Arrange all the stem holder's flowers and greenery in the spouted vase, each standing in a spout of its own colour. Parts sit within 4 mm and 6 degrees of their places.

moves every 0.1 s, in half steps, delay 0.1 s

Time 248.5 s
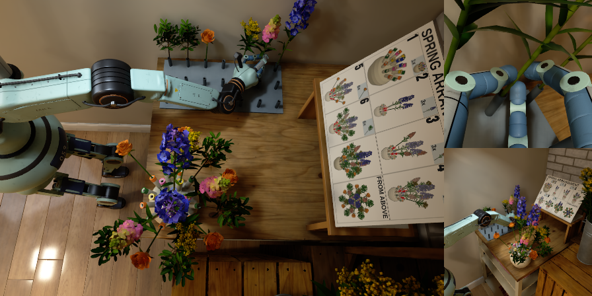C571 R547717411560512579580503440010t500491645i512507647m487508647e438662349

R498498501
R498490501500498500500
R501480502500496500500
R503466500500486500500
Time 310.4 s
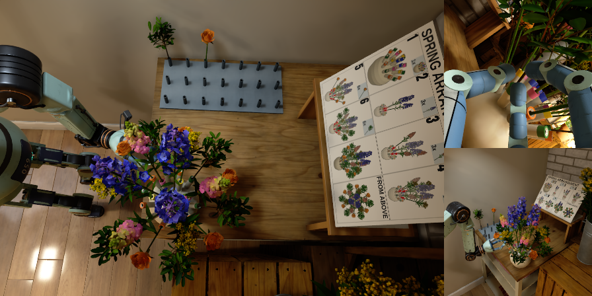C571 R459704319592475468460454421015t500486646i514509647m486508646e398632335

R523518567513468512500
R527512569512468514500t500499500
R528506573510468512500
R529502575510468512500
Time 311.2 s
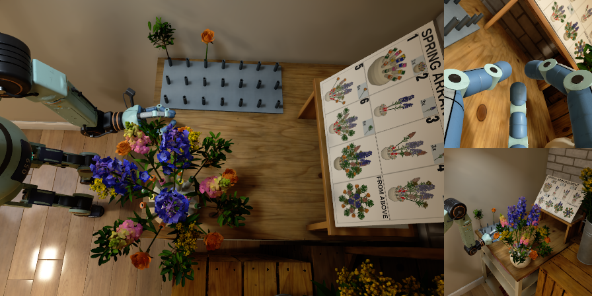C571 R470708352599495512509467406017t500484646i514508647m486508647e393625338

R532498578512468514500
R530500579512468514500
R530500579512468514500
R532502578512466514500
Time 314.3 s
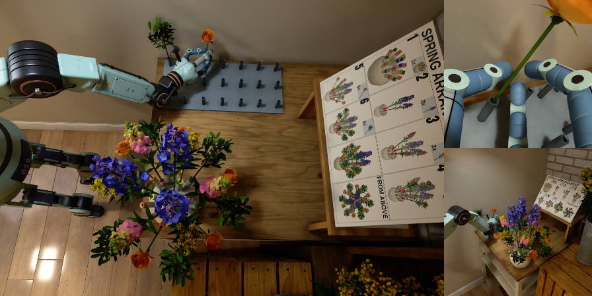C571 R497714413567510574574503433017t500484646i514508647m486508647e400643346

R495500504
hold
hold
hold
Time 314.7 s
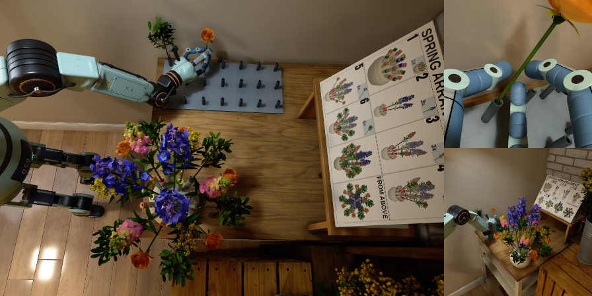C571 R496714413567510574574502433017t500484646i514508647m486508647e400643347

Rt500508498i498499500
Rt500510497
Rt500510496
Rt500510495i498498499
Rt500510495i497496499m501498500
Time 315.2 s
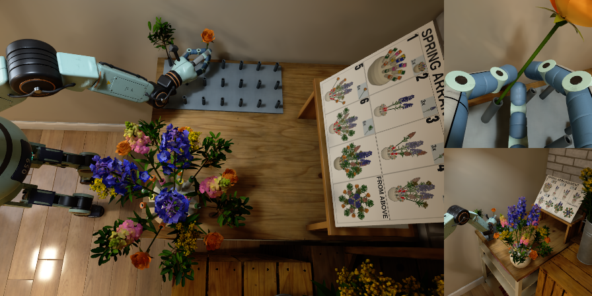C571 R497714413567510574574503433011t500491644i513509647m486509647e400643347

Rt500510495i496493498m502497499
Rt500510495i497491498m502495498
Ri496491497m502494498
Rm502493497
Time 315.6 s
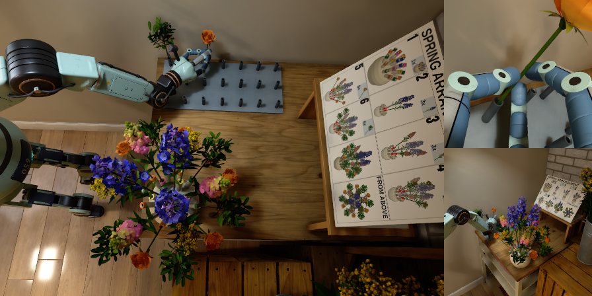C571 R496714413567510574574503433010t500494644i512509648m486509647e400642347

hold
hold
R500502500
R497500500
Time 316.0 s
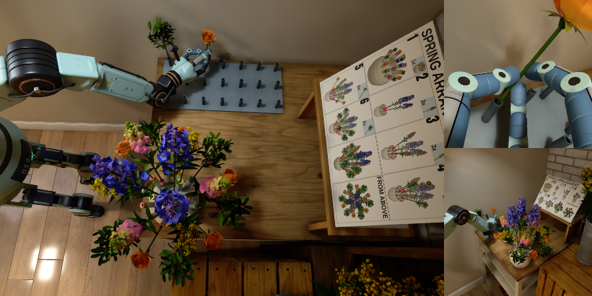C571 R496714413567510574574502433009t500493644i512509648m486509647e400643347

R497488500
R500474500
R500462500
R500454500
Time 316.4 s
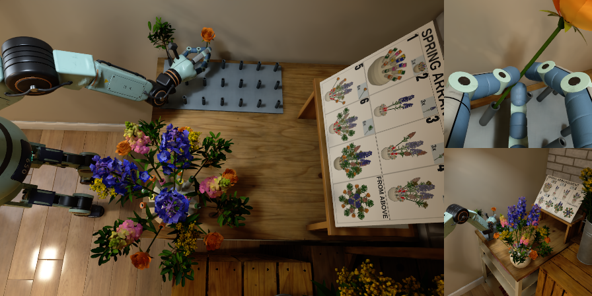C571 R496709413567510574574503433009t500494644i512509648m486509647e399639346

R500452500498502501500
R498460494
R489474475503508500500
R481488453504514499500
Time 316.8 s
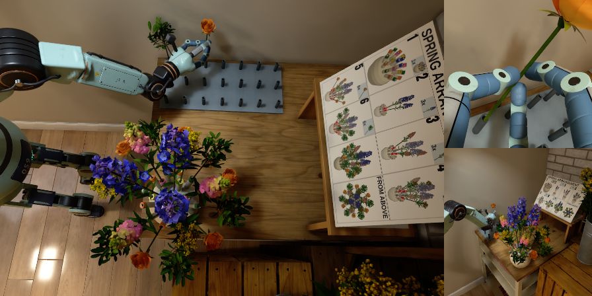C571 R495700411569510572572503431009t500494644i512509648m486509647e395631345

R470494436506520498500
R460498427509528498500
R453498425510534497500
R450498427510536497500
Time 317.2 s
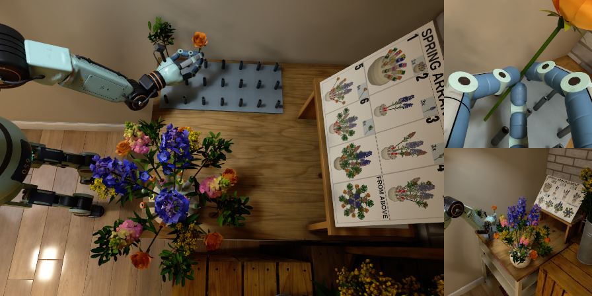C571 R487699395582505557557507418009t500494644i512509648m486509647e391623342

R449496436513536497500
R447494440513536497500
R444492443512536495500
R443492441512536495500
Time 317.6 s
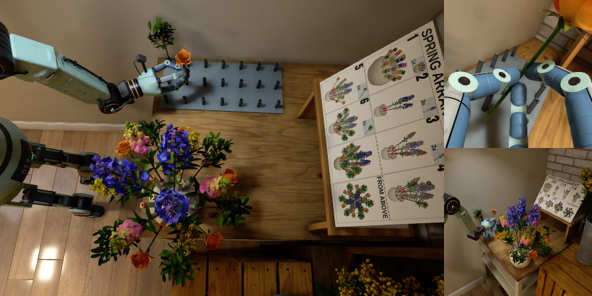C571 R476698380594499535534513407009t500494644i512509648m486509647e387618343

R443494441512538495500
R443492441510538494500
R439494436509538495500
R439496431508538494500
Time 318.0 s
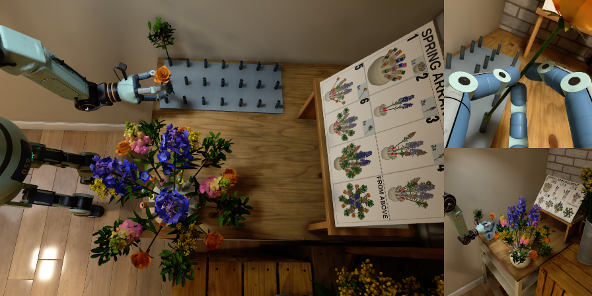C571 R463696366600495508509520402009t500494644i512509648m486509647e383615347

R440496425509538492500
R440498422508538494500
R442500418506538492500
R442500413506538492500
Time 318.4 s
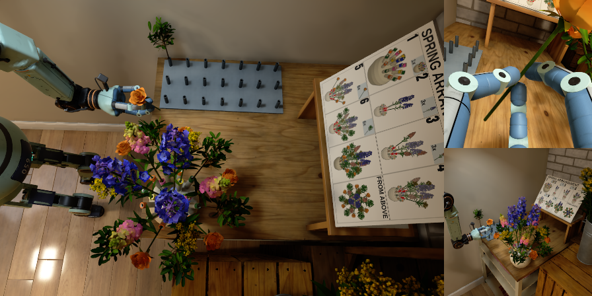C571 R450695348598491481484525405009t500494644i512509648m486509647e382615349

R447500412506536492500
R450500409507536489500
R456500407507534489500
R460498403507534489500
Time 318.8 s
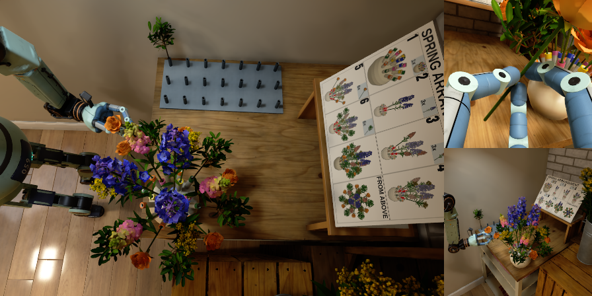C571 R439695327589486457463531413009t500494644i512509648m486509647e384617348

R466494401508532488500
R473492400508530485500
R483490396510528487500
R493486396510524487500
